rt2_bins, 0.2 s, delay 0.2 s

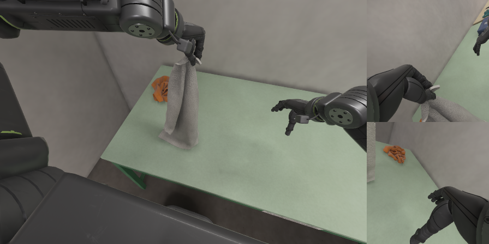R 505 -214 1082, 0 0 -100, 94 35 0, 81, tips 13 -11 103, 18 89 104, 3 90 105, -10 90 102, -23 85 87. L 493 100 1260, 24 -10 -97, -88 40 -26, 2, tips 13 -28 106, 18 -43 106, 4 -43 106, -11 -40 104, -23 -40 92. Base. Head 17 54. Camera 123 21 1487, 56 17 -81, 29 -96 0

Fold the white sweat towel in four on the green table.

0 128 128 142 128 128 128 0 128 128 128 128 128 128 128 128 128 128 128 128 128 128 128 128 128 142 128 128 128 255 128 128 128 128 128 128 128 128 128 128 128 128 128 128 128 128 128 128 128 128
